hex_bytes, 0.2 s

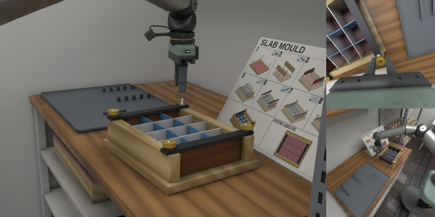R 52 262 1093, 0 100 0, -22 0 98, 27. Base. Camera 400, 0 29 96, 100 -2 0

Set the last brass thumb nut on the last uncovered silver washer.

7E27CD85B80080274BFFF800800800
